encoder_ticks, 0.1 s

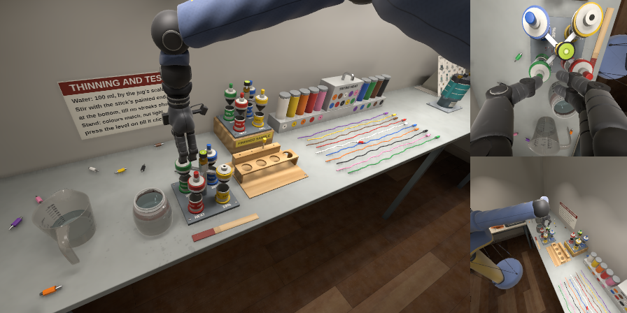R joints 104 39 -118 98 -70 7 -16, 803 -269 210, 1 -1 -100, -96 28 -1, 23, tips 0 -23 176, 15 23 178, -15 22 178. Torso joints 832. Base. Camera 280 45 695, 53 -57 -63, -69 -72 7
3233,2489,705,3158,1255,2130,1863,23,0,-23,176,15,23,178,-15,22,178,832,0,0,2048

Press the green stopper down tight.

3225,2488,703,3154,1259,2129,1859,24,0,-24,177,15,23,179,-15,22,178,831,0,0,2048
